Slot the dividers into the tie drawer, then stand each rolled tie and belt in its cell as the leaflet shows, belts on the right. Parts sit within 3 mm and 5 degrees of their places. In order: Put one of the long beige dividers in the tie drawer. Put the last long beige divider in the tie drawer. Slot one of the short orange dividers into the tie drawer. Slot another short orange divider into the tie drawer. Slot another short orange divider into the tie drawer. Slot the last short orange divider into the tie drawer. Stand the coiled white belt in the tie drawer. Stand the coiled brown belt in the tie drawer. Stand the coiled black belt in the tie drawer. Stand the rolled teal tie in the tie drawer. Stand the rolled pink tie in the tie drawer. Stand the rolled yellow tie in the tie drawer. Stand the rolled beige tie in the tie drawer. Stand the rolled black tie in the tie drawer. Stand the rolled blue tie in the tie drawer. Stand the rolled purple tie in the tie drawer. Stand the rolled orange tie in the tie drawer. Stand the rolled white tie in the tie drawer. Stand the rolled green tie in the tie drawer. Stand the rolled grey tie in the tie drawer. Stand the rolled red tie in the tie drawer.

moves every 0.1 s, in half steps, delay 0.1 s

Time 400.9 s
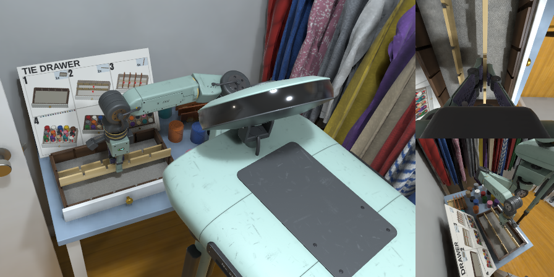C546 R458743451500600500543500410005e540688489

R500500500
hold
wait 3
R500502500
R501508498
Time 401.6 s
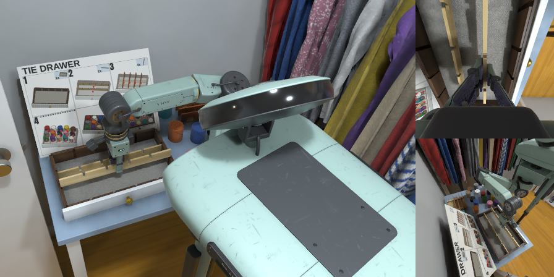C546 R458743451500600500543500410005e540689489

R501512498
R503512499
R502508501
hold
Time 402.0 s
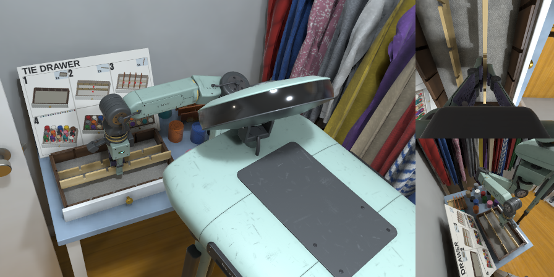C546 R458745451500600500543500410005e540690489

hold
hold
R500510500
R500520500
R500526500
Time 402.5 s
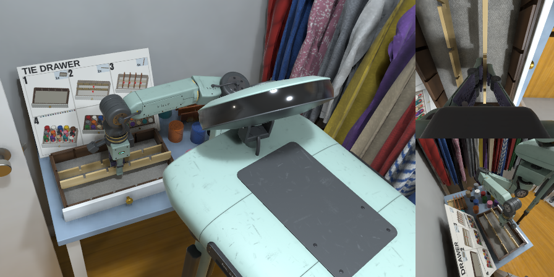C546 R458746451500600500543500410005e540690489

R500528500
R500528500
R500526500
R501520498
